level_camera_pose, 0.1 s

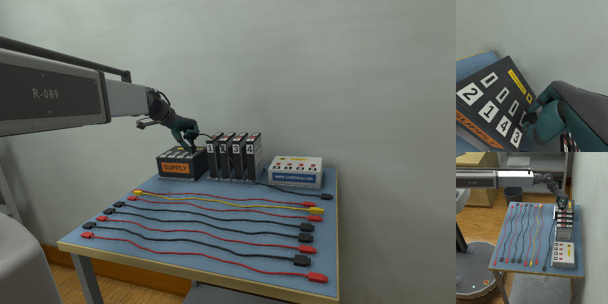R -155 278 925, 36 93 -11, 37 -4 93, 3, tips 13 30 122, 16 63 122, 7 33 70, -8 29 63, -17 31 57. Base. Camera 386, -3 31 95, 100 9 0
R461569481536593489537496593003t500500500i500500500m500500500r500500500l500500500 B500500500

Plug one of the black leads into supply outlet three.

R461570481536593489537496593000t504522492i503480494r499500499l501500501
